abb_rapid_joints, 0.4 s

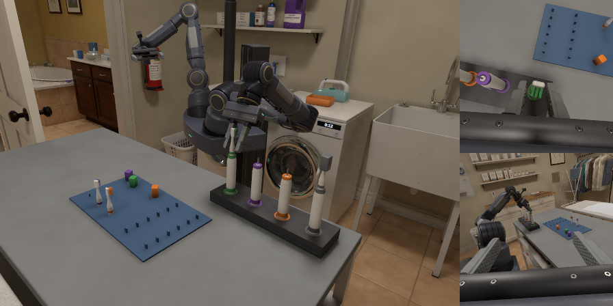R joints 23 2 6 119 59 94 60, 316 -116 334, -5 100 -7, 100 5 -8, 110. L joints 127 78 137 105 87 -92 12, 201 639 179, 44 32 -84, 58 -82 -1, 29. Torso joints 521. Base. Camera 508 1372 502, -35 -85 -40, -93 36 3
T_ROB_R: MoveAbsJ [23.2,2.0,6.0,119.0,58.9,93.5,59.5], vmax, fine, tool0;
T_ROB_R: g_MoveTo 110.0;
T_ROB_L: MoveAbsJ [126.8,77.9,137.0,104.8,87.0,-92.5,11.6], vmax, fine, tool0;
T_ROB_L: g_MoveTo 28.9;
Set_torso [521.3];
Set_base [0.0,0.0,0.0];

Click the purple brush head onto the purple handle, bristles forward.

T_ROB_L: MoveAbsJ [121.2,68.9,135.6,95.4,87.3,-93.4,16.1], vmax, fine, tool0;
T_ROB_L: g_MoveTo 31.9;
